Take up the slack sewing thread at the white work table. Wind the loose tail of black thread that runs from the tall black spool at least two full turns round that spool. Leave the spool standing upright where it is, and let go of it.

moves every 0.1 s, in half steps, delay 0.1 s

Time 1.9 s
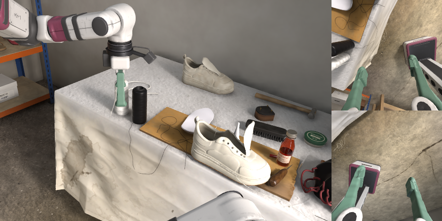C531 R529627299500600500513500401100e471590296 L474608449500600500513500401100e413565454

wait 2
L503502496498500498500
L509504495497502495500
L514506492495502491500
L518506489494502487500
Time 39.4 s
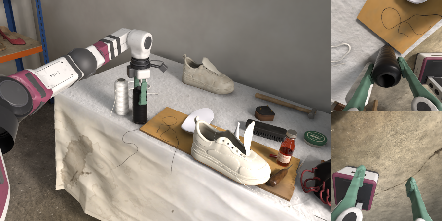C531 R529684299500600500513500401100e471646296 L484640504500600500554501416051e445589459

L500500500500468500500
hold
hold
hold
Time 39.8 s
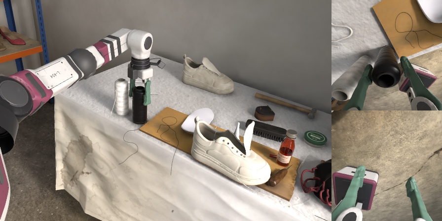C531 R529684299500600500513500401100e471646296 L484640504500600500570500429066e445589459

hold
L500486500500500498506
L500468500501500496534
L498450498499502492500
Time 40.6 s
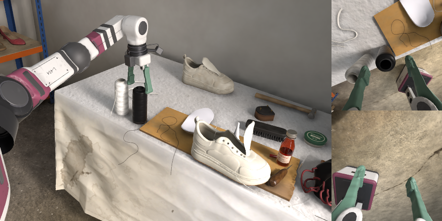C531 R529684299500600500513500401100e471646296 L484625503510599498568491427096e440582461

L488442478487504484500
L486456477486504487500
L487472480487504494500
L492488486492504497500
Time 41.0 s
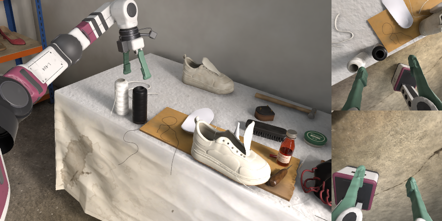C531 R529684299500600500513500401100e471646296 L481613498521597488564477427100e435579462

hold
hold
hold
hold
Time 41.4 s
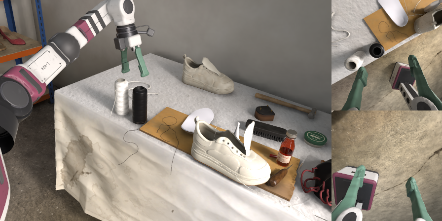C531 R529684299500600500513500401100e471646296 L481612497521597486563475426100e434579462

hold
hold
hold
hold
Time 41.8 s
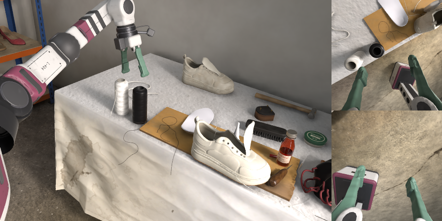C531 R529684299500600500513500401100e471646296 L481612497521597486563475426100e434579462

hold
hold
hold
hold
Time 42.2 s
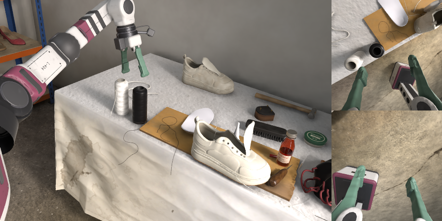C531 R529684299500600500513500401100e471646296 L481612497521597486563475426100e434579462

done
